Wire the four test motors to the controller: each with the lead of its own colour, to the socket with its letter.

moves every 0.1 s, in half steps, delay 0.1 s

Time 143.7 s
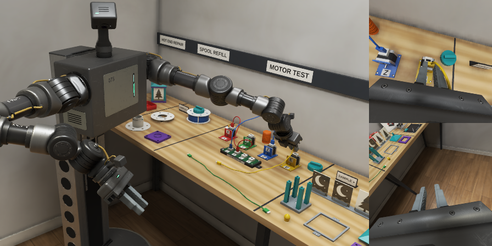C523 R477663469574564482476500403022e367600464 L630688626551575542565498424016e542622625

L516510524
L513510519
L512506511
L508506506
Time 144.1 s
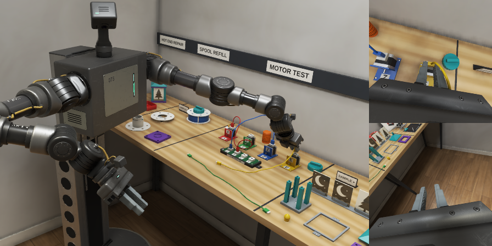C523 R477663469574564482476500403022e367600464 L633690631550575543566499425016e543623627

L504508501
L501510497
L499512498
L497510499
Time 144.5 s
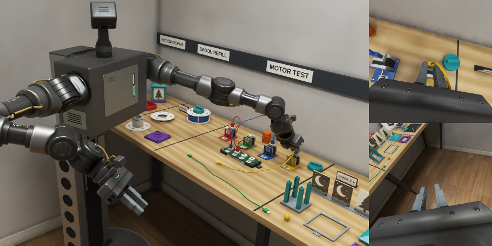C523 R477663469574564482476500403022e367600464 L633691631550575543566499425016e543624628

L497514497
L496518499499500503500
L491520505
L499518498497502503500
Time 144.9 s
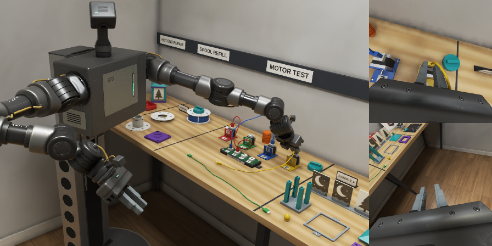C523 R477663469575564482476500403022e367600464 L633691631551574544566498425016e543624628

L507518489e496506493
L504526492497500505500e491506486
L499536503e488512483
L497538505e492514490
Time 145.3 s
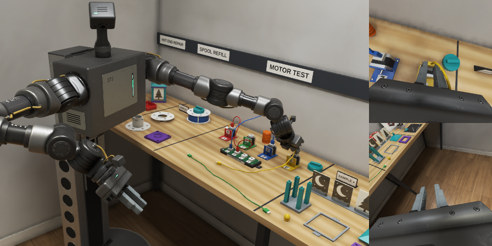C523 R477662469575564482476500403022e367601464 L633691631551574544566499425016e542625626

L497538505497500505500e497516499
Le503512508
hold
hold
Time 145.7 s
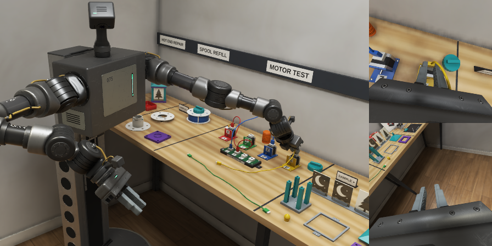C523 R476663469575564482476500403022e367601464 L633692631552573545567498426016e540626623

L499524498
L498516494
L494516502496502508500
L489518506
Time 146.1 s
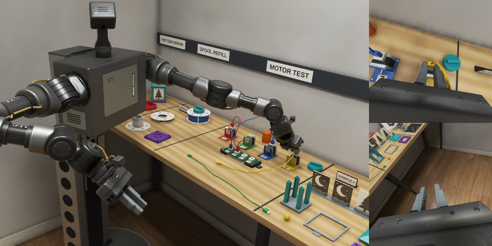C523 R477663469575564482476500403022e367601464 L633692631551574545567499426016e540625623

L496520499
L501522491
L499528496e524506547
L495534504e505514515
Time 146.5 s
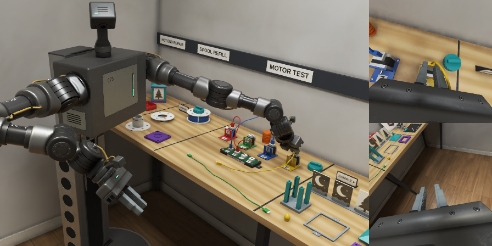C523 R477663469575564482476500403022e367601464 L633692631551574545567499426016e541625623

L494532506e497514499
Le498512501
hold
hold
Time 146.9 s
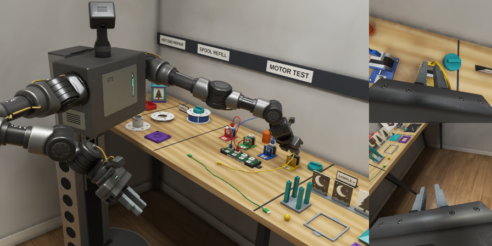C523 R477663469575564482476500403022e367600464 L633693631552573544566498425016e541626624

hold
L499514503
L503500501
L503498501
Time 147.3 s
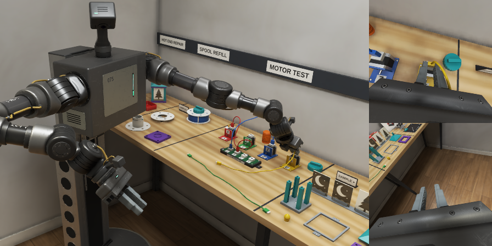C523 R477663469575564482476500403022e367601464 L633693631551574544566499425016e541626624

hold
hold
hold
hold
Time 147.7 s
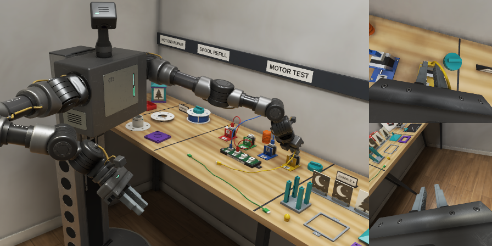C523 R477663469574564482476500403022e367601464 L633693631549576543566499425016e542625626

L501498502500500500510
hold
hold
L499500498
R501502502505504503500 L494490494
